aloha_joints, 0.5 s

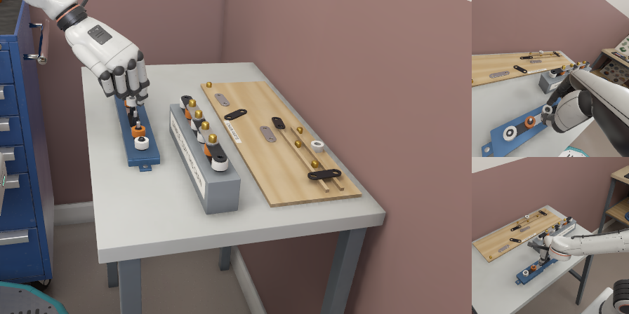R joints -32 -21 136 -63 61 98, 478 121 921, 25 19 -95, 64 -77 1, 12, tips 21 43 177, 22 87 178, 9 64 89, -14 60 80, -31 59 72. Torso joints 364. Base. Camera 373 -928 1392, 28 81 -51, 96 -28 8
[-0.566, -0.360, 2.365, -1.101, 1.071, 1.706, 0.09, 0.021, 0.043, 0.177, 0.022, 0.087, 0.178, 0.009, 0.064, 0.089, -0.014, 0.060, 0.080, -0.031, 0.059, 0.072, 0.364, 0.000, 0.000, 0.000]

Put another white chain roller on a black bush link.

[-0.567, -0.344, 2.388, -1.114, 1.040, 1.752, 0.00, 0.022, 0.053, 0.174, 0.023, 0.077, 0.175, 0.009, 0.064, 0.089, -0.014, 0.060, 0.080, -0.030, 0.059, 0.073, 0.364, 0.000, 0.000, 0.000]
